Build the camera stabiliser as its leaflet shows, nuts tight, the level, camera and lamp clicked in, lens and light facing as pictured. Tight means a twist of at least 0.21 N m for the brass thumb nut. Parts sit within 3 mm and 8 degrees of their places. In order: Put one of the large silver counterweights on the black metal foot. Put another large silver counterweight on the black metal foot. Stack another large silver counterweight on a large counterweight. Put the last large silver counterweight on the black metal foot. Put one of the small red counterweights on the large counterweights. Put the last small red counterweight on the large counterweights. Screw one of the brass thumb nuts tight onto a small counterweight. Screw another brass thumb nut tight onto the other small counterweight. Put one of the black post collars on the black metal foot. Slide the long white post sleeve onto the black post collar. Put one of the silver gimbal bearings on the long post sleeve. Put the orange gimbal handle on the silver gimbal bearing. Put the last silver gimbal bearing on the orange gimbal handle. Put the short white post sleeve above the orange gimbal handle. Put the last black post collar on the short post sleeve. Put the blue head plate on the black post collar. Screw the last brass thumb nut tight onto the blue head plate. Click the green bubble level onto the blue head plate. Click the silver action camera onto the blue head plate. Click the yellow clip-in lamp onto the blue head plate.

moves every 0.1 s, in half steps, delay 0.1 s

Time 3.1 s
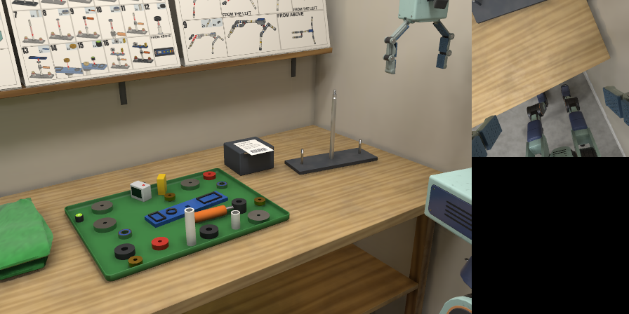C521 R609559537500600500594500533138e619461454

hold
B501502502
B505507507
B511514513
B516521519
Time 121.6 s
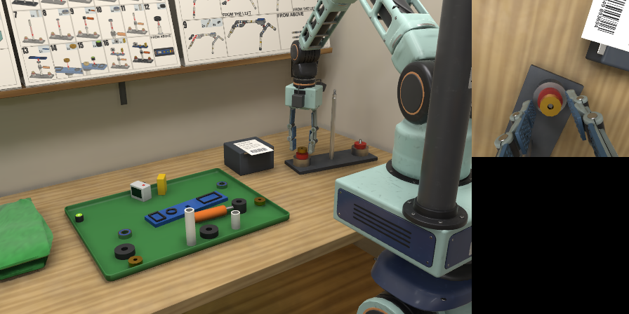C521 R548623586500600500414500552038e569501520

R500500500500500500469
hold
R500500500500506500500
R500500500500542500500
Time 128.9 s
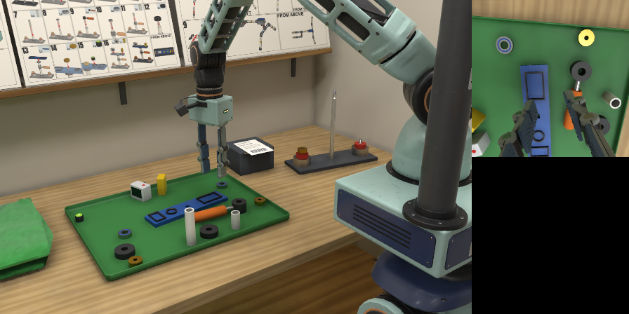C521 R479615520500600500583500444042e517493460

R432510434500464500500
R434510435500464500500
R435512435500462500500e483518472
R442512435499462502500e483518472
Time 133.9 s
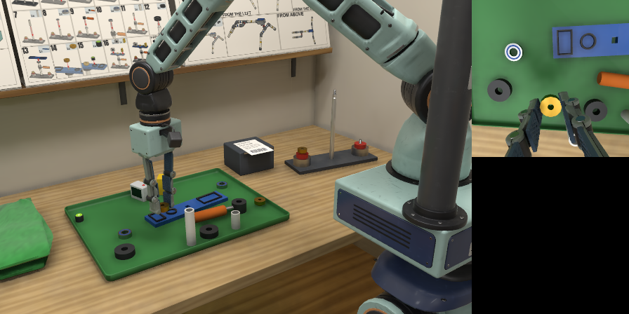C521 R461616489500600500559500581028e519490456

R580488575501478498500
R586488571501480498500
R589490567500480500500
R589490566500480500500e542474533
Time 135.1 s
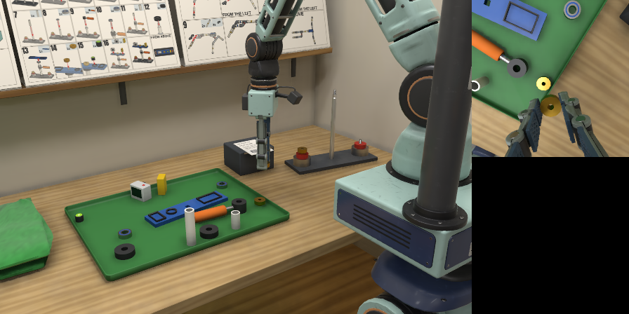C521 R520610530499600500518500598028e550474480

R594492557501482498500
R594492557501482498500
R597490560501482498500e536498525
R597490560501482498500e534502525
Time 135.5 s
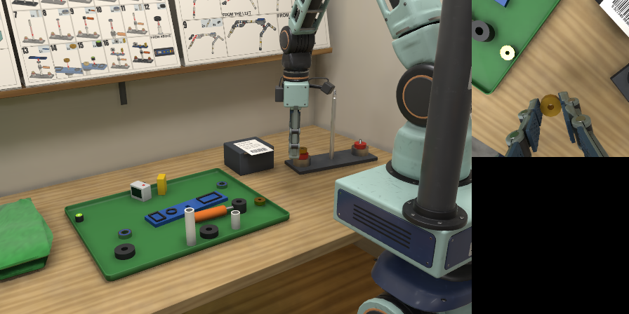C521 R541608542500600500504500600028e560473486

R595490561500482500500e537504530
R593492560500482500500
R590492562502480499500
R592492564502478499500
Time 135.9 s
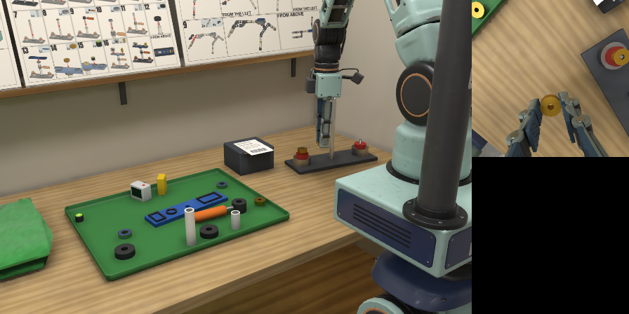C521 R562606555500600500489500599028e568475493

R589490567501478498500
R586492571500478500500
R582494576502478501500
R578496581502476499500
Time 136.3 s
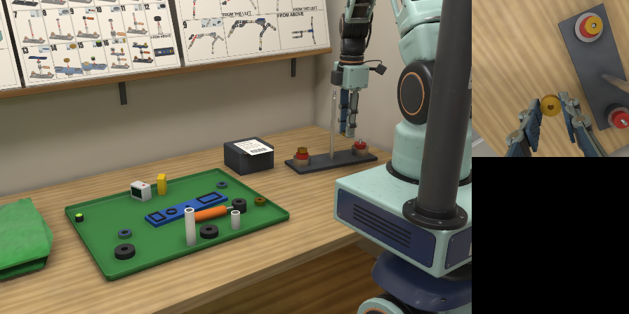C521 R581604571499600499473500596028e578480502

R569498587502474499500
R556504593502472501500
R539510601502470501500
R521518600502470501500
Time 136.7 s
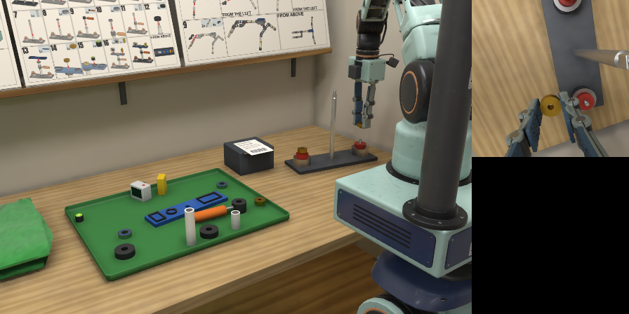C521 R594605591499600499453500588028e586492515

R500530585502474499500
R487540567502480499500
R486538542502488499500
R491530518
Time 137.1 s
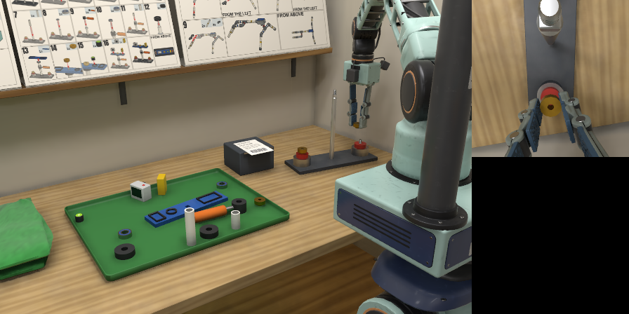C521 R593613606500600499440501580028e587508526

R496516505
R498506501502500501500
R498500499
hold
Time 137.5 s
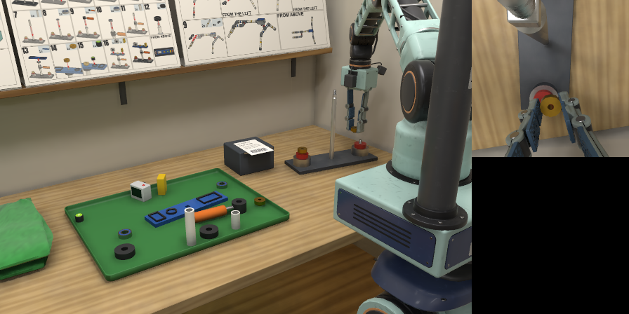C521 R593615606500600500439500580028e587509526

R502500499
R514506496e498500499
R525512493
R521518494
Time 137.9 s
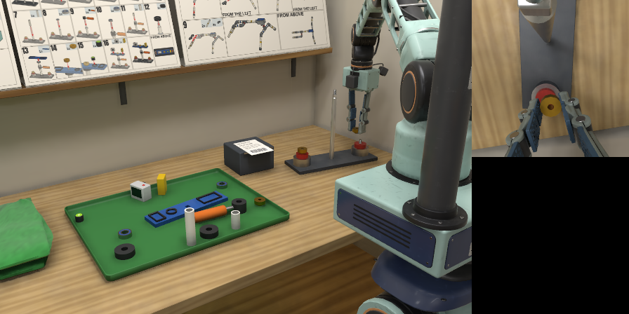C521 R595616605500600500440500580028e587509526

R512522495
R504524499
R502522501
R500518500
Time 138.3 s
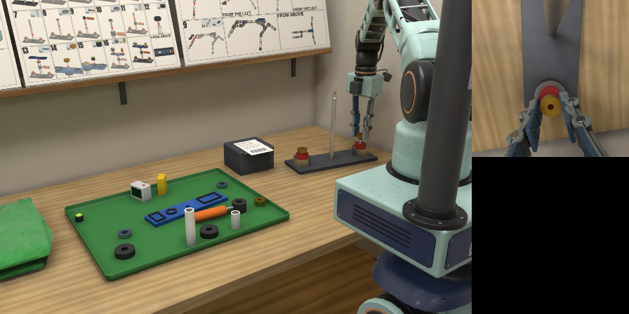C521 R597621605500600500439500580028e588511527

R500514500
R500508500
hold
hold
R500504500500546500500
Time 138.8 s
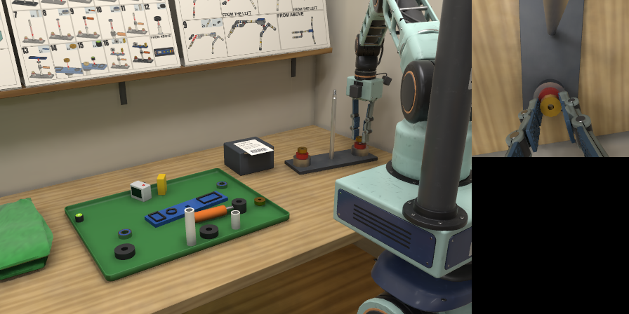C521 R597623605500600500440500580028e588512528

R500504500500594500500
R500502500500612500500
R500502500500610500500
R500502500498610499500
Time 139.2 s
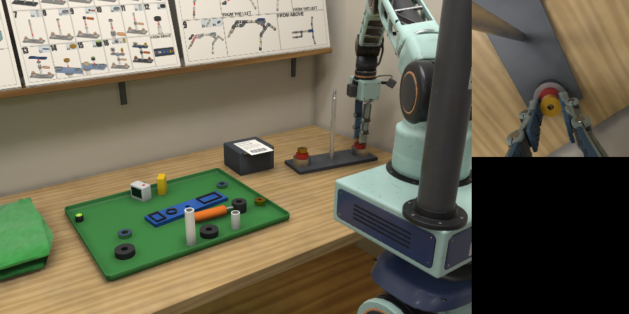C521 R597623605500600501501499600027e583513528

R500502500498612501500
R502502501499610502500
R502502501500610500500e470512504
R502502501498610499500
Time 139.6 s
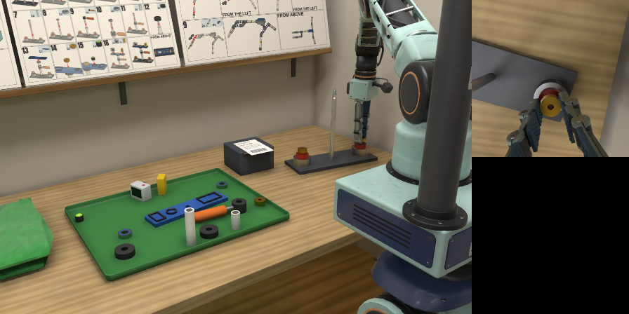C521 R597623605500600501575500566027e578515528

R502502499498610499500
R502502499499612502500
R502502499499610502500
R502502499499610502500
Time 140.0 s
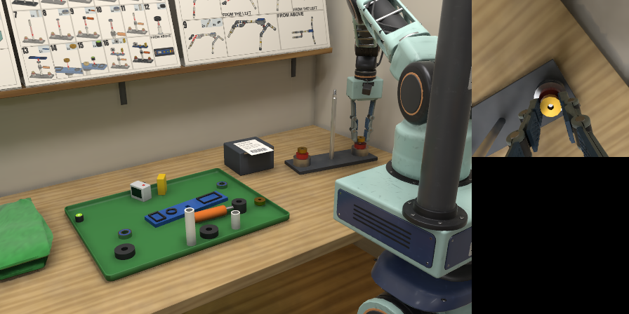C521 R597623606500600501599500489027e573517529

R502502499499612502500e472518502
R502502499500612500500
R501500498500610500500
R501500498500610500500
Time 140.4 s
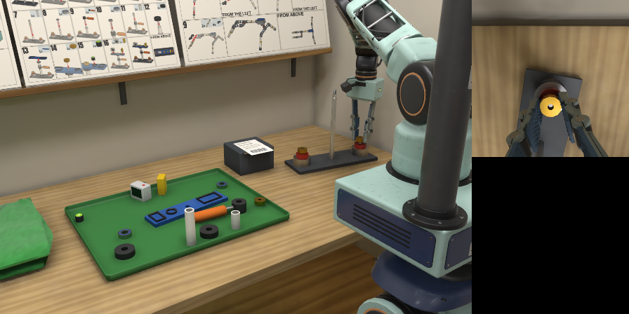C521 R597623605500600500558500418027e567520529

R501500498500610500500
R501500498499612502500
R501500498499602502500
R501500498500568500500
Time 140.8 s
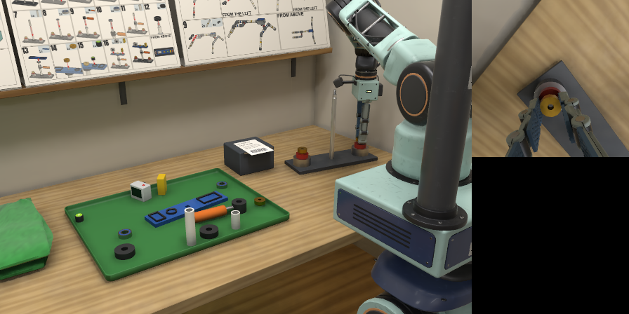C521 R597623605500600500479500402027e564523529

R501500498500528500523
R501500498500508500500
hold
R499500502
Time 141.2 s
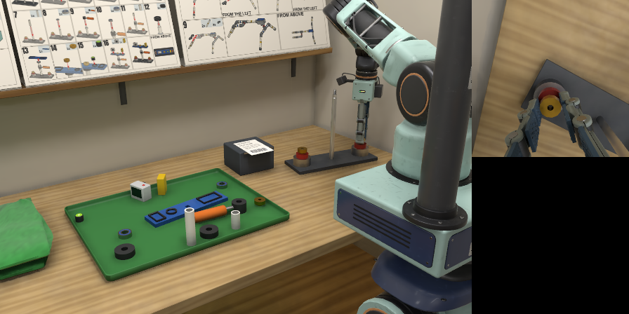C521 R597623605500600500458500409040e563523529

hold
hold
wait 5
R500502500
hold
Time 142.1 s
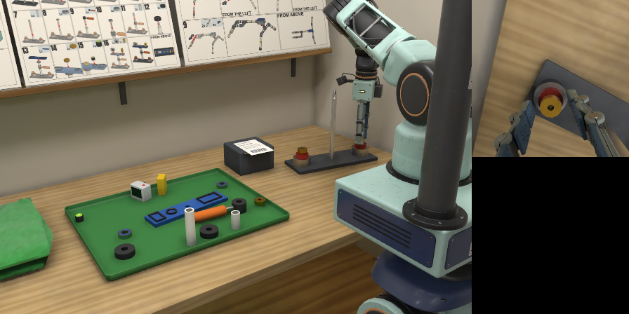C521 R597623605500600501458500409050e564523529

hold
hold
R499500502500484500500
R499500502500462500500
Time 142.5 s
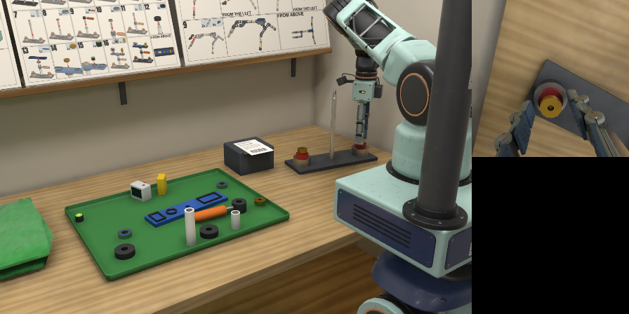C521 R597623605500600500462500407050e564523529

R500498500500430500500e508496502
R500498500500404500500
R499500502500392500500
R499500502500388500500
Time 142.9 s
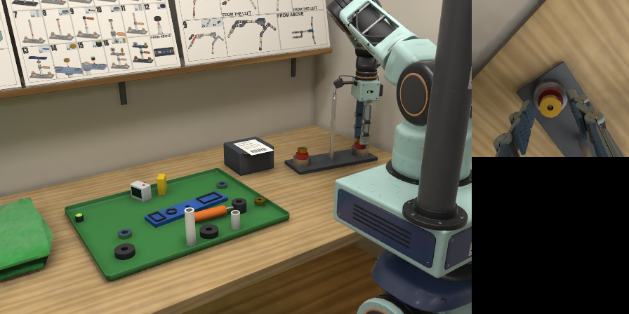C521 R597623605500600500526500403050e567521529

R500500500501388498500
R498500499501390498500
R500500500500390500500
R500500500500390500500e516492501
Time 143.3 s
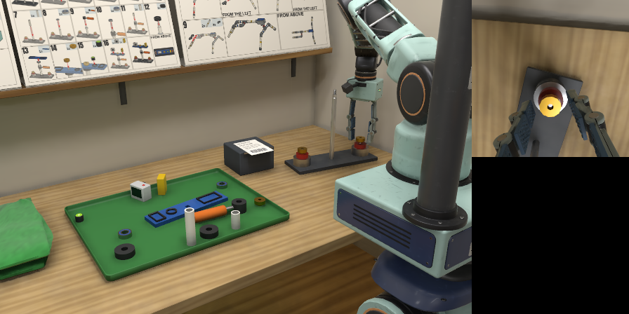C521 R597623605500600500589500455050e571518529

R500498500500390500500
R496500499500390500500
R500500500500390500500
R500500500500390500500
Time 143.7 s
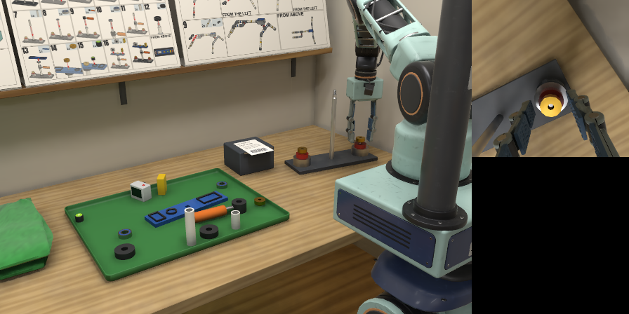C521 R597623605500600500593500536050e576516529

R500500500500390500500
R500500500501390498500
R498500499501388498500
R498500499500390500500
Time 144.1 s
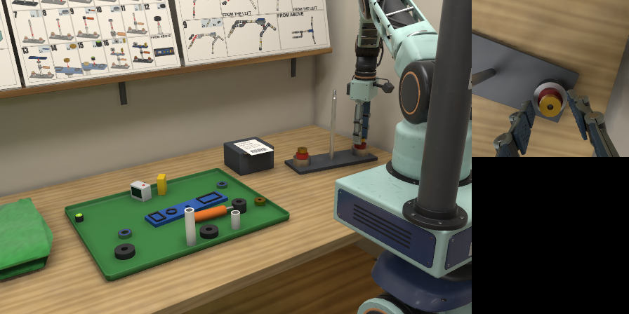C521 R597623605501600500535500594050e582514528

R501500498500390500500e521494498
R501500498500398500500
R498500499500434500500
hold
